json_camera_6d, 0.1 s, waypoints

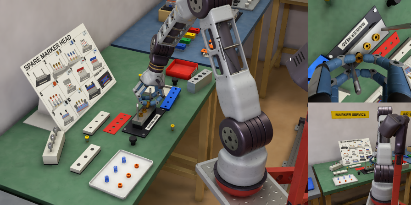R -33 2 1816, -25 86 44, -88 -2 -47, 13, tips 18 -15 131, 18 14 130, -18 8 127, -18 -6 128. Base. Camera 1078, 0 -83 -56
{"arm": {"position": [-0.033, 0.002, 1.816], "rotation": [0.395, 0.507, -0.766, -0.883, -0.022, -0.470], "gripper": 0.013, "thumb": [0.018, -0.015, 0.131], "index": [0.018, 0.014, 0.130], "middle": [-0.018, 0.008, 0.127], "ring": [-0.018, -0.006, 0.128]}, "base": [0.000, 0.000, 0.000]}

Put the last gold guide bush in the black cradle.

{"arm": {"position": [-0.034, 0.006, 1.819], "rotation": [0.387, 0.508, -0.769, -0.886, -0.026, -0.463], "gripper": 0.000, "thumb": [0.018, -0.010, 0.128], "index": [0.018, 0.006, 0.127], "middle": [-0.018, 0.007, 0.127], "ring": [-0.018, -0.005, 0.127]}, "base": [0.000, 0.000, 0.000]}
